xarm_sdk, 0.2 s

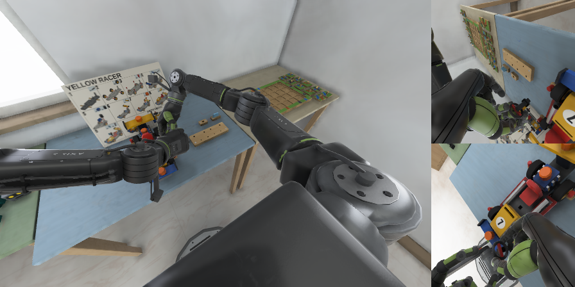R 486 -78 169, -86 29 -41, 50 57 -65, 18, tips 15 25 124, 15 70 125, 6 45 62, -10 43 56, -22 41 51. L 445 -79 189, 85 4 -53, 10 96 25, 28, tips 15 -17 124, 15 -76 126, 6 -43 74, -10 -40 66, -21 -39 59. Base. Camera 88 -41 588, 53 -33 -78, -53 -85 0
right.set_servo_cartesian([485.8, -77.6, 169.3, -122.5, -39.5, 93.5])
right.set_gripper_position(156)
right.move_thumb(14.9, 25.0, 124.1)
right.move_index(15.3, 69.9, 125.4)
right.move_middle(6.3, 45.4, 62.4)
right.move_ring(-9.9, 42.8, 56.2)
right.move_little(-21.8, 41.3, 51.1)
left.set_servo_cartesian([444.9, -79.3, 189.0, 155.0, 54.5, 153.2])
left.set_gripper_position(244)
left.move_thumb(14.8, -17.3, 124.3)
left.move_index(14.9, -76.3, 125.5)
left.move_middle(6.2, -43.5, 74.4)
left.move_ring(-10.0, -40.1, 66.4)
left.move_little(-21.2, -39.3, 59.4)
base.move(0.0, 0.0, 0.0)

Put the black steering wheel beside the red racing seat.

right.set_servo_cartesian([485.8, -77.7, 169.4, -122.5, -39.5, 93.6])
right.set_gripper_position(25)
right.move_thumb(16.0, 36.3, 121.6)
right.move_index(16.2, 58.4, 122.4)
right.move_middle(6.3, 44.5, 63.0)
right.move_ring(-10.1, 42.7, 56.1)
right.move_little(-21.1, 40.4, 51.8)
left.set_servo_cartesian([455.9, -77.1, 181.8, 156.7, 54.3, 154.6])
left.set_gripper_position(246)
left.move_thumb(14.4, -17.1, 124.5)
left.move_index(14.7, -76.4, 125.5)
left.move_middle(6.2, -43.5, 74.6)
left.move_ring(-10.0, -40.2, 66.5)
left.move_little(-20.9, -39.3, 59.4)
base.move(-0.1, 0.0, 0.0)
